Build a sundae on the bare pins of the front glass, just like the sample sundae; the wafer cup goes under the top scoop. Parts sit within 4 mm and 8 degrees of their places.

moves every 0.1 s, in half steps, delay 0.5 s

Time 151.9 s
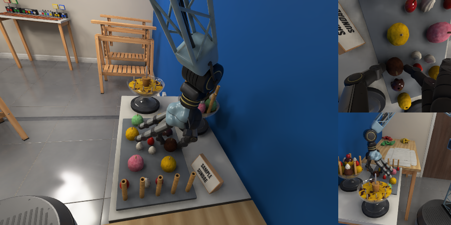C536 R517608350484599501401484505044t500466676i530621661m500533678r470623659e468458294

R500494502r500492505
R500482502i500502499r500492505
R495462507r500492505
R486440514
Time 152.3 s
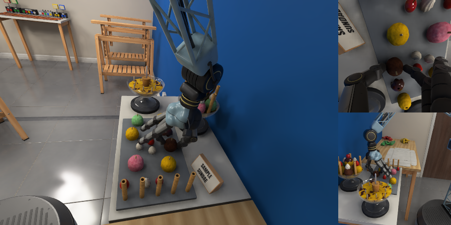C536 R517608350484599501401484505043t500466675i530609670m500532678r470614666e468458294

R471420532
R456402550500502500500
R443394570500504500500
R440392580500506502500
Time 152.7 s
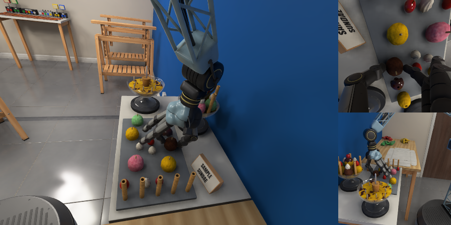C536 R517606351484599501401484505043t500466675i530604673m500532678r470603673e467457294

R441396584500508502500
R442400591500508502500
R444404595500508500500
R445406601500508500500
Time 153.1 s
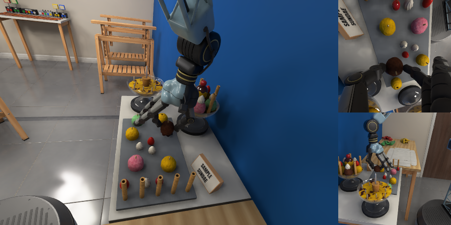C536 R511589358484599501401484506043t500466675i530607671m500532678r470599675e461446295

R448412604500510502500
R450416608502510502500
R451426614502510502500
R454436621500510500500
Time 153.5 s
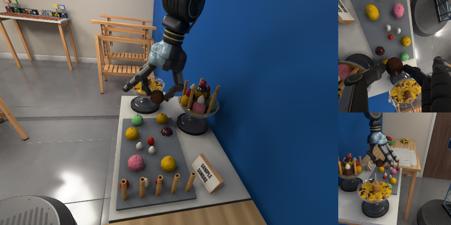C536 R499568375484599502402484511042t500466675i530607671m500532678r470599675e451432302

R458460623500508500500
R466492622500506500500
R475534603502506500500
R484574581
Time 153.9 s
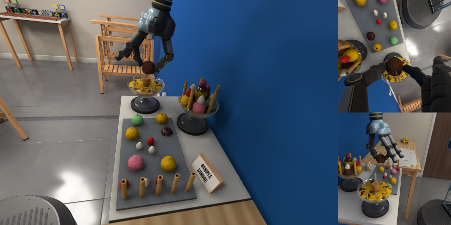C536 R488551397484599503403484517042t500466675i530607671m500532678r470599675e442425312

R490596551502502500500
R498596528502502500500
R501578510
R500554500
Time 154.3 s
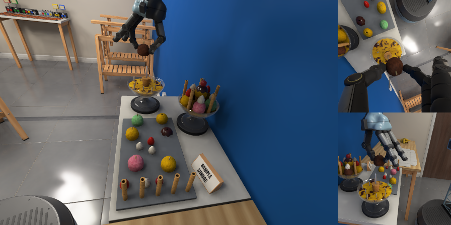C536 R480545421484599503404484523042t500466675i530607671m500532678r470599675e439426325

R500530500
hold
hold
hold
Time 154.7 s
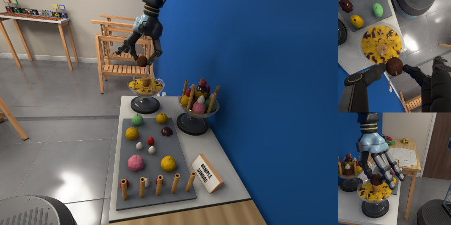C536 R479563431484599504405483525042t500466675i530607671m500532678r470599675e444437337

hold
R500512498
R500524498
R500536498
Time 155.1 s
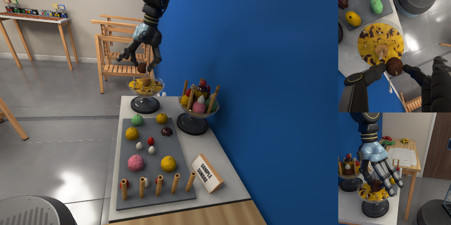C536 R479568431484599504405483525042t500466675i530607671m500532678r470599675e446440338

R500538500
R498538500
R500532500
R500526498
R500520498
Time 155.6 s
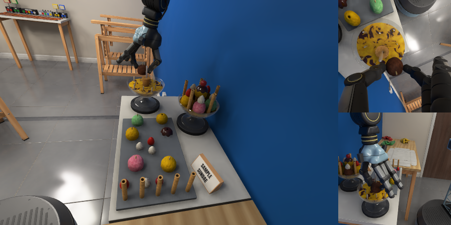C536 R479571431484599505405483525042t500466675i530607671m500532678r470599675e447441339

R500512500
hold
R500500500
hold
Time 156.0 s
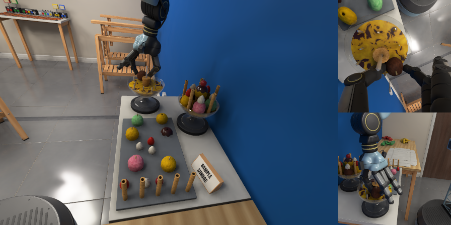C536 R479578431484599504405483525042t500466675i530607671m500532678r470599675e449445340

hold
Rt500508498m500487497
R500498500t500501500m500499500
R500496500t500499500m500501500
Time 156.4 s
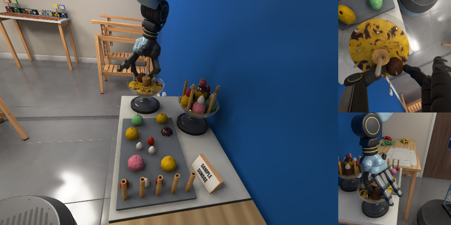C536 R479581431484599505405483525042t500466675i530607671m500532678r470599675e450446341

R500494500t500499500
R500482500t500499500m500500499
R500468498t500499500m500501500
R505442493t500495500i500502499m500505500r500503498
R513424480500502500500t500491500i500508494m500508500r500514492
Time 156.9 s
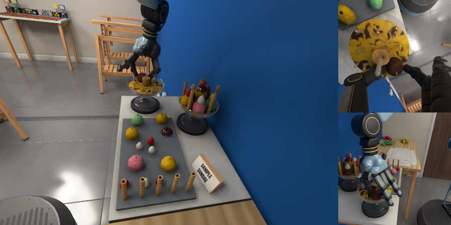C536 R479581431484599505405483525044t500466675i530607671m500533678r470599675e450446341

R529418456t500488500i500511492m500511500r500515491
R543432428498504500500t500488500i500512491m500511500r500514491
R557458403498504500500i500509492r500507495
R563482388500506502500i500507494m500505500r500505496
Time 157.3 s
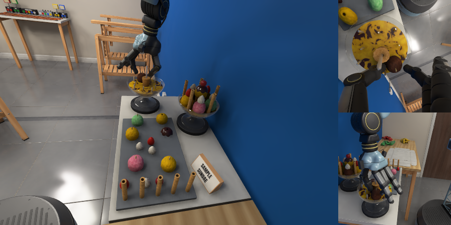C536 R479576431484599505405483525046t500464676i530607671m500534678r470599675e449445340

R562504378500508502500r500505496
R561516376500508502500r500505496
R555528377498508500500i500504496r500505496
R551534376498510500500r500505496
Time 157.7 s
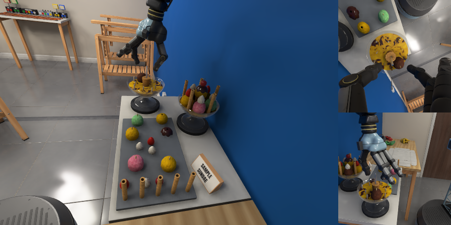C536 R485561420485599505405484527069t500453676i530618663m500545678r470614666e446436332

R547540375500510500500r500505496
R543544375500510500500i500504496
R539548376500510500500
R534550378498508500500
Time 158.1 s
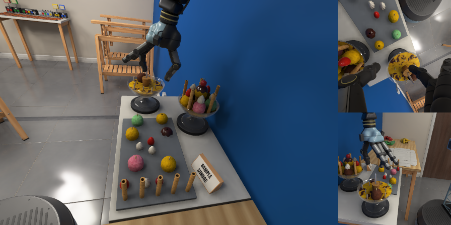C536 R498562396484599506406483531075t500450676i530623659m500548678r470619662e448432317

R532554377498508500500e514514447
R528556379500506500500
R523560384500506500500
R518560391
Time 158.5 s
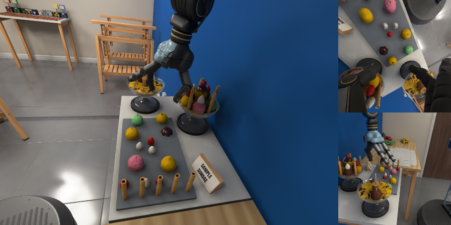C536 R507571371485599507409483537075t500450676i530621660m500548678r470624658e451433303

R513558413498504500500
R508550434
R504538460
R501526480
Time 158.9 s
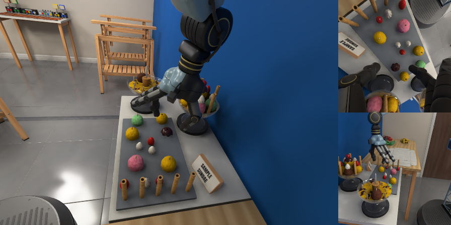C536 R513582347485599508411483542075t500450676i530622660m500549678r470624657e454436291

R499514496
hold
hold
hold
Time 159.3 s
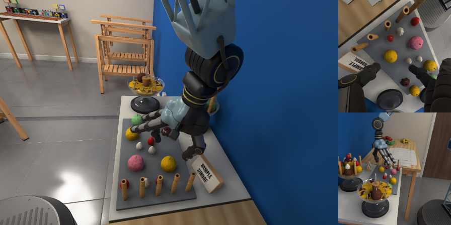C536 R515592332485599508412483544075t500450676i530622660m500549678r470624657e457441282

R502514500t500504500i500503497m500497500
R502530500t500507500m500493500
R500546500t500510500m500490500
R500548500t500512500m500488500
R498544500t500512500m500488500
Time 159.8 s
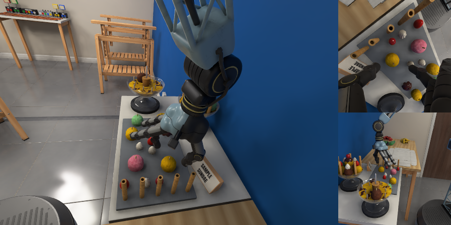C536 R515595329485599507412483544075t500450676i530622660m500549678r470624657e459443281

R500532500t500512500m500488500
R500518500t500512500m500488500
Rt500501500m500499500
Rt500504498i500502498m500489497r500497503
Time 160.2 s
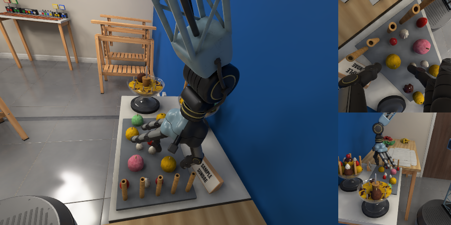C536 R516599329485599507412483544068t500453676i530621660m500545678r470625657e461446281

R500504500t500510496i500498502m500480493r500493506
Rt500514496i500494505m500475492r500493506
Rt500514496i500492506m500477493r500492506
Rt500515496i500492506m500476493r500492506
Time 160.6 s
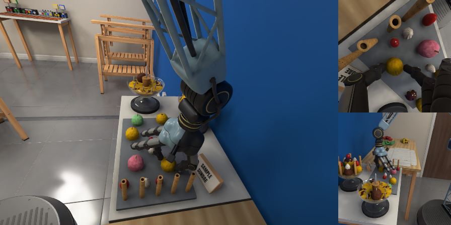C536 R516607329485599507412483544044t500466676i530621660m500533678r470625657e464451282

Ri500493505r500492506
Ri500494504r500492505
R500496500r500492505
R500484500i500496502r500493504
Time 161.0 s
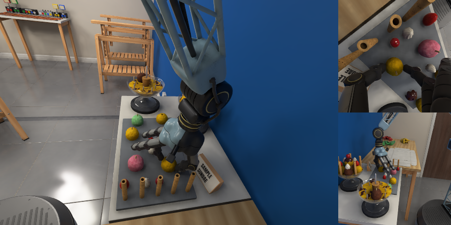C536 R516607329485599507412484544042t500466675i530618663m500532677r470619662e464451282

R501466508i500497502r500492504
R500448524500504500500i500496502r500493504
R500438553500514500500i500496502r500494503
R500432583500530500500i500497501r500494503
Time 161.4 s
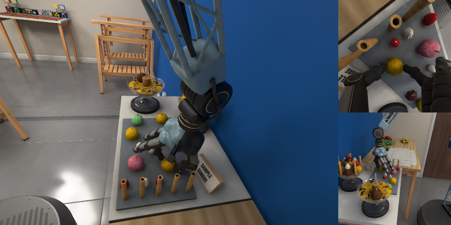C536 R516607329485599507412484544042t500466675i530610669m500532677r470610668e464451282

R496432607500546500500i500497501r500496502
R493436618502558500500i500496502r500497501
R488442622502566500500i500495502r500498501
R484446623502572500500
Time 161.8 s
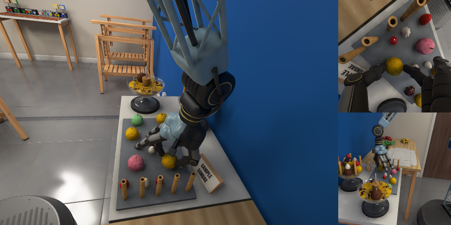C536 R516603330485599507412484544042t500466675i530606671m500531678r470602673e462447283

R480448624500572498500i500496502
R475450626500568498500
R471452625502558500500
R469454627502548500500
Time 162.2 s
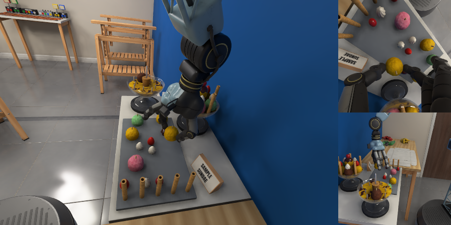C536 R515590347488599510425484564042t500466675i530601674m500531678r470596676e456439294

R465458628500532500500
R460460632500516498500e457492583
R455466627e465498576
R452470622
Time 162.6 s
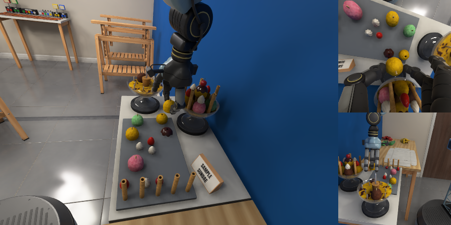C536 R512578375495599515470484594042t500466675i530596676m500531678r470595677e448431312

R453480610
R458494591
R471506562
R483512536
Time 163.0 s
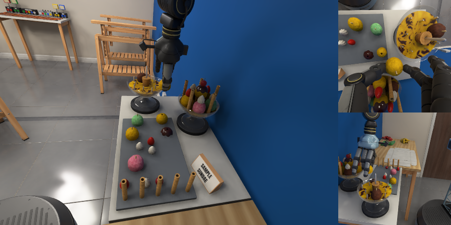C536 R505570401499599516494484598042t500466675i530595677m500531678r470595677e439428329

R492512515
hold
R498502500
hold
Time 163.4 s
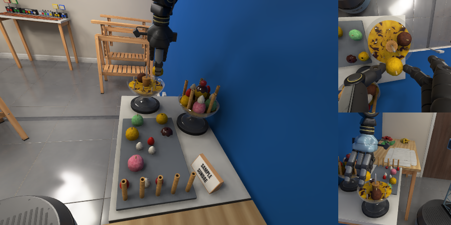C536 R496566423499599516494484599042t500466675i530595677m500531678r470595677e434429342

hold
R500512500
R500526502
R500538502
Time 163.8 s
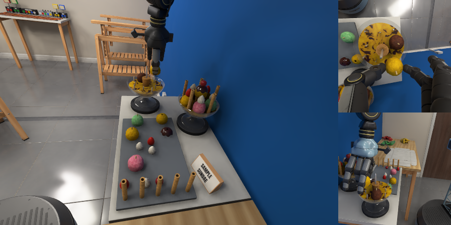C536 R493568428499599516494484598042t500466675i530595677m500531678r470595677e433431346

R500540502
R498536500
R498534500
R500526500
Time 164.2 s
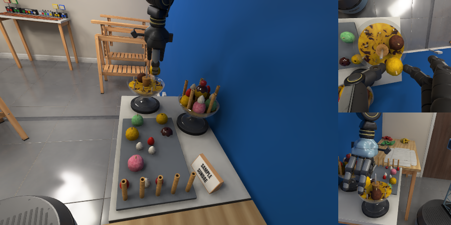C536 R493568428500599517494483598042t500466675i530595677m500531678r470595677e434431346

R500522500
R500512500
R500506500
hold
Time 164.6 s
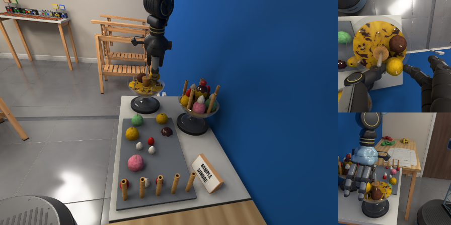C536 R493576429499599516494484598042t500466675i530595677m500531678r470595677e436435348

hold
Rt500511497m500482495
R500500500t500504499m500494499
R500498500t500499500m500501500
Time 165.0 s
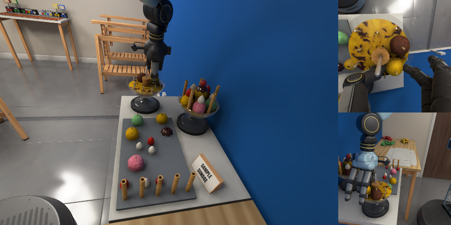C536 R493581429499599516494484598042t500466675i530595677m500531678r470595677e438437349

R500494500
R500484500t500499500m500501500
R501470496500502500500
R505454479500508500500t500497500m500503500
R509448453500518500500t500493500i500510495m500507500r500510495
R508460416502542500500t500490500i500517491m500510500r500517491
R500480391502566502500t500488500i500521487m500512500r500519489
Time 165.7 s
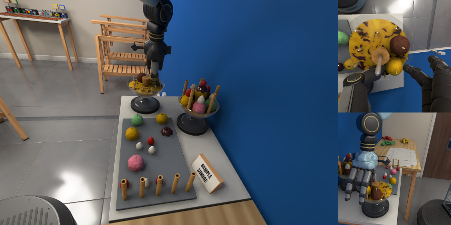C536 R493580429499599516494484598045t500464675i530595677m500533678r470595677e437437349

R490502379500584502500t500490500i500519487m500510500r500516490
R478516386500594500500i500513489r500511491
R467532398500598500500i500509493r500509493
R459542405500596500500i500505496r500505496
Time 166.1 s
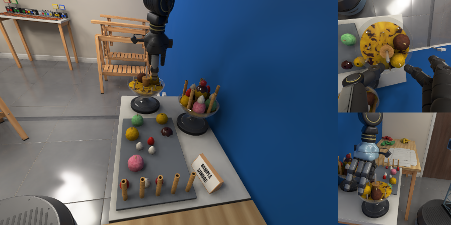C536 R494571423501599517502483599052t500461675i530599675m500537678r470599675e434431345

R454560416498588502500
R452574430498578502500i500501499r500505496
R461582452498558500500r500504496
R474576472498536500500r500503497
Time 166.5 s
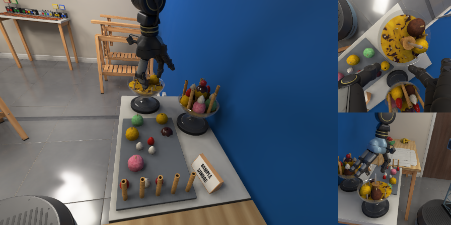C536 R492572400510598514558482580073t500451675i530620661m500547678r470617664e425420340

R486556488498516500500i500502498r500503497
R495536495i500503497r500504496
R498518500
hold
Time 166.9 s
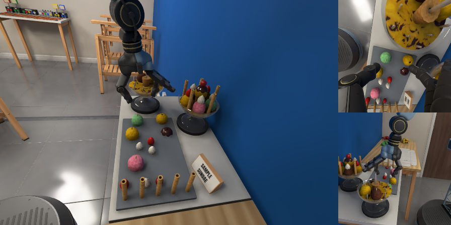C536 R483585384515599507593484533075t500450675i530623658m500548678r470622659e416419348

R500500500500500500500
R500498500
hold
R500508500t500504500i500503498m500497500r500503497
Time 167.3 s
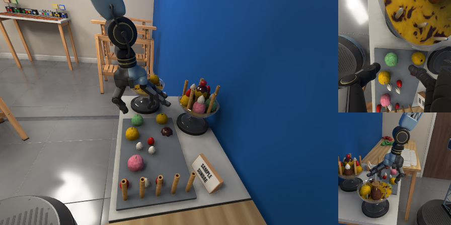C536 R480595381516599504596483523075t500450675i530622659m500548678r470622660e418425355

R500522500t500507500m500493500
R500538500t500510500m500490500
R500548500t500512500m500488500
R500548498t500512500m500488500
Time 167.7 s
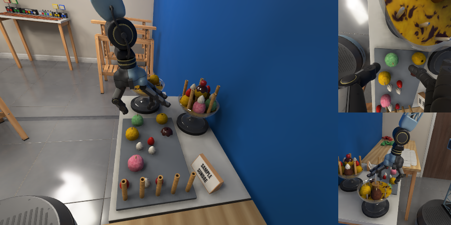C536 R480595381516599504596483523075t500450675i530622659m500548678r470622660e418425355

R500540498t500511500m500488500
R500526500t500511500m500488500
Rt500500501m500499500
R500504500t500504499i500496503m500491497r500502498
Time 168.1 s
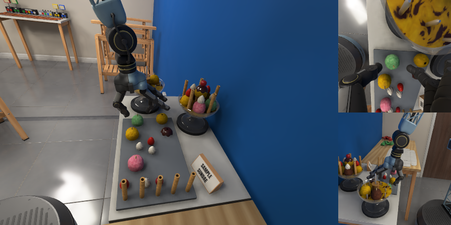C536 R480599381516599504596483523064t500455675i530624657m500543678r470621660e421428357

Rt500510497i500493506m500482494r500498502
Rt500514495i500493506m500477492r500494505
Ri500492506m500478493r500492506
Rt500515496i500492506m500476493r500492506
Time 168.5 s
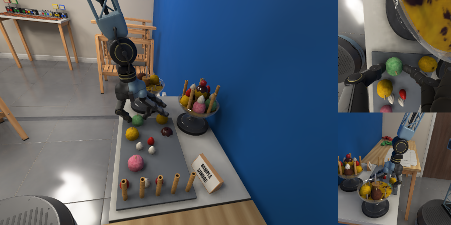C536 R480607381516599504596484523042t500466676i530625657m500532678r470621660e425433359

Ri500492506r500493505
Ri500492505r500494504
R500500500i500492505
R500490500i500492505r500496502
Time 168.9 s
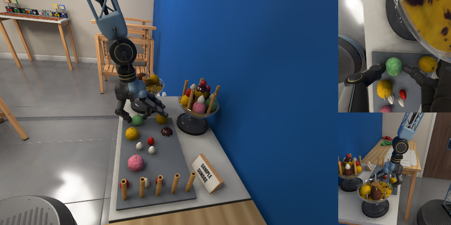C536 R480607381516599504596483523041t500466675i530618662m500531677r470617663e425433359

R500474500i500492505r500497502
R502446500i500492504r500496502
R503420505500498500500t500516496i500494503r500496502
R506392515500494500500
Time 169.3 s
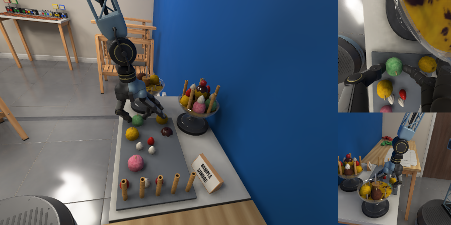C536 R480607381516599504596483523041t500466675i530609669m500531677r470609670e425433359

R510374528500492500500i500496502r500497502
R521368548498490500500i500497501r500496502e430446482
R530378569498488502500e444466494
R541408593498488502500r500499500e472494514
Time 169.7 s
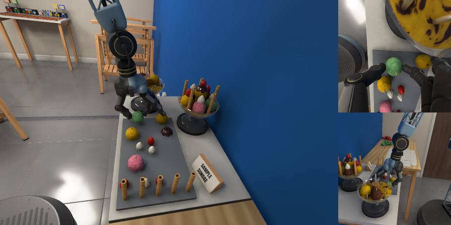C536 R480603381516599504596483523041t500466675i530601674m500530678r470605672e423430357

R547440606500488500500r500499500e498518530
R546478602500492500500
R538502588500494500500r500497501
R526514558
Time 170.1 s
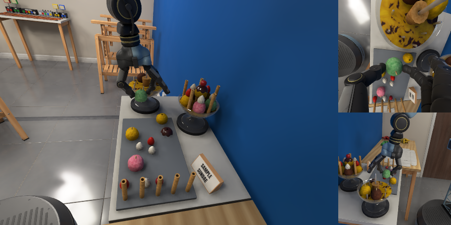C536 R483576388516599505594483529041t500466675i530595676m500530678r470600675e410417352

R517514535
R506508515
hold
R500500500
